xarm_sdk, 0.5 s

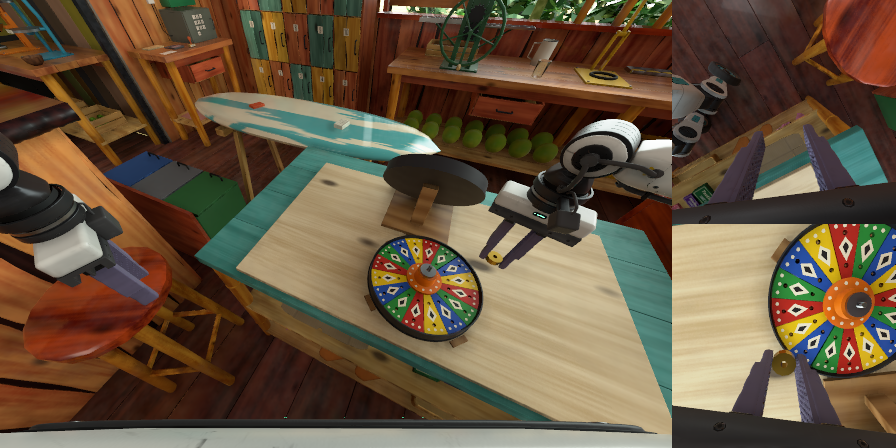R 417 -347 142, 0 -1 -100, 65 76 -1, 29. L 330 348 183, 0 0 -100, 72 70 0, 50. Base. Head 0 49. Camera 148 0 557, 66 0 -75, 0 -100 0
right.set_servo_cartesian([416.8, -346.6, 141.6, -179.7, 0.3, 139.8])
right.set_gripper_position(192)
left.set_servo_cartesian([330.3, 348.4, 183.1, -180.0, 0.0, 134.2])
left.set_gripper_position(335)
base.move(0.0, 0.0, 0.0)
head.move(0.1, 48.8)

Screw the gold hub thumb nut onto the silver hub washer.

right.set_servo_cartesian([415.9, -252.3, 142.3, -179.9, 0.0, 161.6])
right.set_gripper_position(2)
left.set_servo_cartesian([330.4, 348.3, 183.0, -180.0, 0.0, 134.2])
